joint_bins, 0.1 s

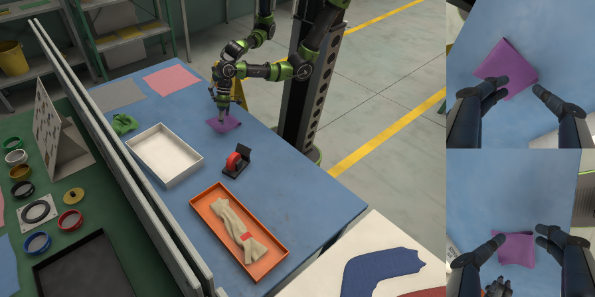R joints -22 -15 117 -20 -54 -149, 454 -106 92, 19 6 -98, -98 5 -19, 48, tips 0 -33 145, 12 32 146, -12 32 147. L joints -23 13 89 -26 -87 -117, 540 49 90, -10 -14 -98, 75 64 -17, 38, tips 0 28 146, 12 -27 147, -12 -28 147. Torso joints 698. Base. Camera 1140 888 944, -40 -57 -72, -80 60 -3

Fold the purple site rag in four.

117 119 129 101 134 154 104 128 127 128 128 128 128 128 128 128 124 128 126 121 121 140 79 128 128 128 128 128 128 128 128 128 128 128 128 128
